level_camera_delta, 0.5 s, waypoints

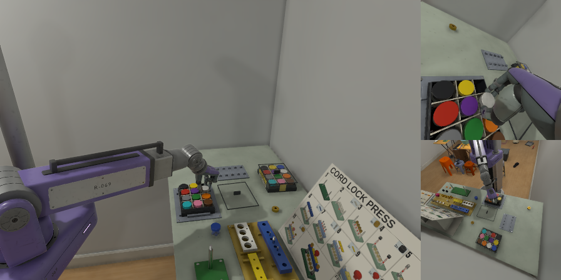R -13 681 976, 0 100 0, 57 0 82, 28, tips 15 22 122, 24 65 123, 6 66 123, -8 28 65, -17 30 57. Base. Camera 1539, 1 43 90, 100 -1 0

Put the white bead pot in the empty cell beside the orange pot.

R500501500500500500502t500499500i500501500m500501500r500500499l500500501 B500500500
